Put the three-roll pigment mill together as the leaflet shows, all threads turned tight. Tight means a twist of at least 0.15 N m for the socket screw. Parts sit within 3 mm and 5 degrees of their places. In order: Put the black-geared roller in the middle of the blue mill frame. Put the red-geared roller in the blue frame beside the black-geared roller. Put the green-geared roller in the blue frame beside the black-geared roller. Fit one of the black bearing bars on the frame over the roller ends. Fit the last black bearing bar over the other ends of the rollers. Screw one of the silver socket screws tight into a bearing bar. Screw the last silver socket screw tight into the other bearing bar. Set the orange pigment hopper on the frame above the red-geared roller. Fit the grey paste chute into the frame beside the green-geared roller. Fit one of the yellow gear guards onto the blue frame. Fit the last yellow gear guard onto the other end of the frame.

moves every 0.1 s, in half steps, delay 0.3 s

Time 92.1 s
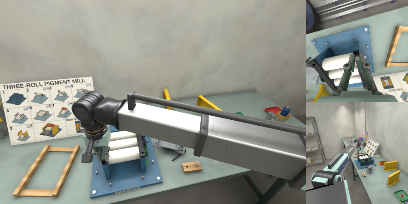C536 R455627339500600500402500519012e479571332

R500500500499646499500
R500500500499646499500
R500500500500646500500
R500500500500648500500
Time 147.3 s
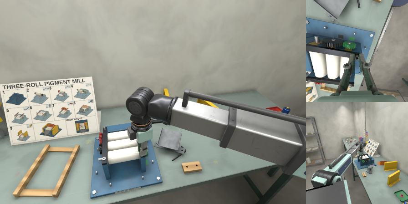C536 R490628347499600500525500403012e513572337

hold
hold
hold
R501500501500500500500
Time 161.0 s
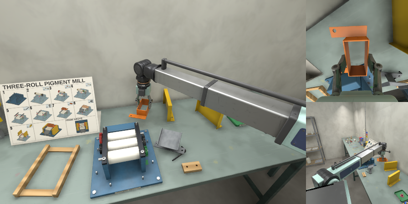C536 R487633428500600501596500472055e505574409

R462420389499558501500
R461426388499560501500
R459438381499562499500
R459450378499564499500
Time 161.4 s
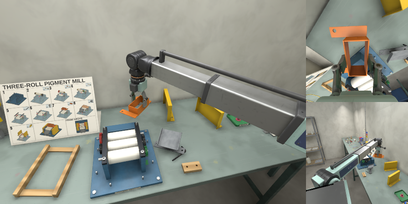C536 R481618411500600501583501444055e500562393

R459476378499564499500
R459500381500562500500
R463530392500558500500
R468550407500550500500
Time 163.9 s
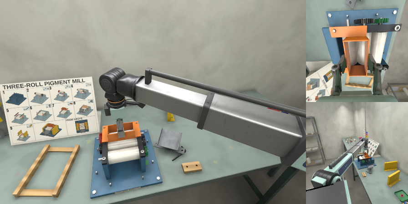C536 R467623369500600500522500402055e489567358

hold
R500502500500500500510
hold
hold
hold
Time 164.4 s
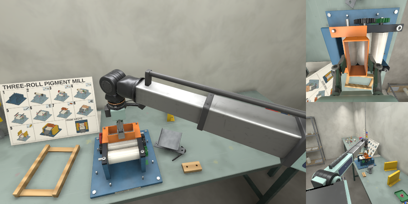C536 R467624369500600500522500402055e489568358

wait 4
R500482500
R503464500
R507446501500496500500
R518442500500492500500
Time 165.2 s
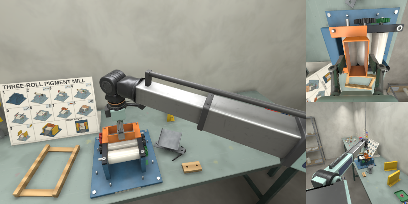C536 R467624369500600500522500402066e489568358

R544450505500482500500
R573464506500470500500
R604484507500458500500
R622504507500450500500
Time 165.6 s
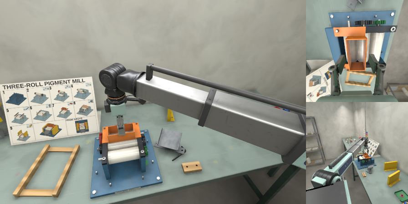C536 R468616369500600500524500403065e491560358

R631524509500448500500
R632536511500446500461
R631546509500446500500
R628552510500446500500
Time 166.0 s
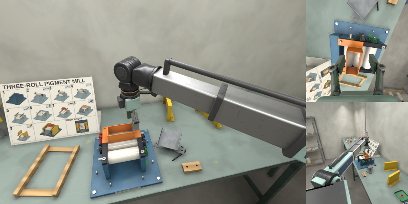C536 R485613370500600500546500411065e509559358

R625556510500448500500
R624560508500450500500
R618560509501452499500
R605556508501456499500
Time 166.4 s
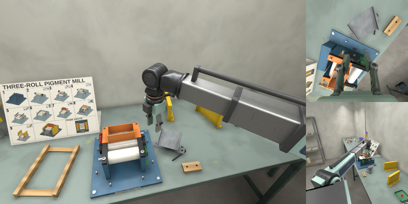C536 R507621372499600500571501430026e530567358

R584546505501466499500
R560534505500476500500
R534520501499486499500
R516510501
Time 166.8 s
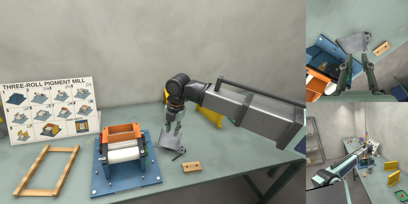C536 R526631373500600500587500451027e547575358

hold
hold
hold
R500506503500494497500
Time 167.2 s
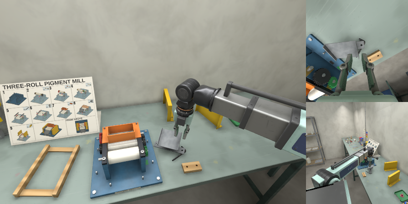C536 R531634374500600500591500459027e551577358

R500514503497488495500
R500526503497486495500
R501532501497488495500
R501536501
R501532499
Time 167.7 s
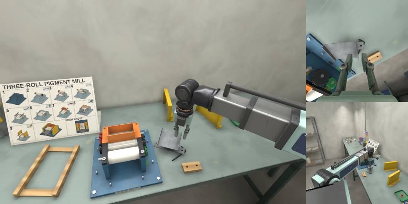C536 R532635374502600499593498462027e550579359

R500522500
hold
hold
hold
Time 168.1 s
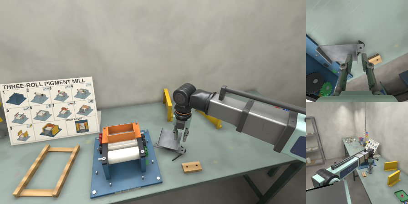C536 R532641374504600498594496466027e549583359

R500500500500500500474
hold
hold
hold
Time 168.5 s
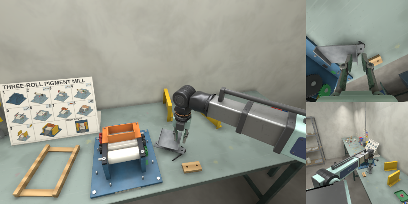C536 R532642374504600498594496466027e549583359

hold
hold
hold
hold
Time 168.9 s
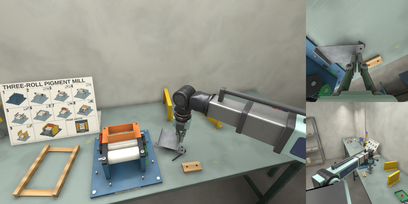C536 R532642374504600498594496466002e549583359

R500480500
R500456500
R500420500
R499390499
R494370495501498501500
R488360487501496501500
R476362476501490501500
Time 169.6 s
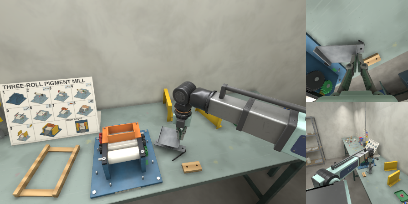C536 R532634374504600498594496466002e549575359

R465368464500486500500
R447388448500480503500
R432410432500476503500
R417442416500470503500
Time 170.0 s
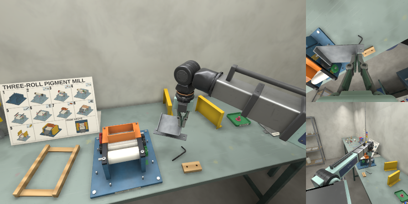C536 R529611372503600499595496469002e546555356

R405470405500466503500
R401498401499464504500
R399518400500462506500
R402538402500464506500
